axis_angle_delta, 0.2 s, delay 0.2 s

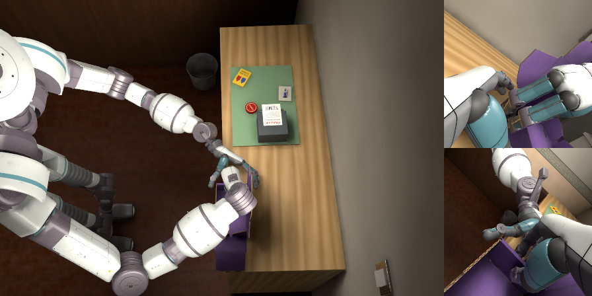R 693 -56 851, 9 6 -99, -20 98 4, 4, tips 23 49 152, 30 76 153, 6 70 154. L 696 -54 844, -4 -97 -23, -100 3 6, 119, tips 21 28 143, 30 -144 144, 6 -145 145. Base. Camera 687 -597 2393, -2 42 -91, 100 -2 -3

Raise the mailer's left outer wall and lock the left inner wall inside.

right position: 0.0 0.0 -1.0; rotation: -0.38 0.87 -0.31 0.1; gripper: 0.0; thumb: -0.3 1.3 -0.5; index: 0.0 -0.6 -0.2; middle: 0.1 -0.8 -0.4
left position: -0.3 -0.3 -0.3; rotation: 0.06 0.00 1.00 0.8; thumb: 0.0 -0.4 0.4; index: 0.0 0.4 0.3; middle: 0.0 0.6 0.4
base: 0.0 0.0 0.0
